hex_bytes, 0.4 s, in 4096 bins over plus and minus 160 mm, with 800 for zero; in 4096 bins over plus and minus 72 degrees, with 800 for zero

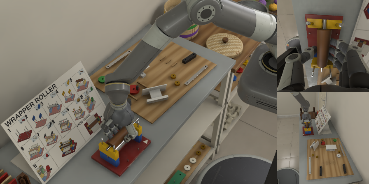R -89 1294 1032, 0 100 0, -80 0 61, 33, tips 0 -28 175, 30 28 178, 0 27 178, -30 28 178. Base. Camera 1397, -1 71 70, 100 2 0

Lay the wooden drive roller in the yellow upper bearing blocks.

804801807800800800C8B8006338CF80091185180092B85A80091F854800800800
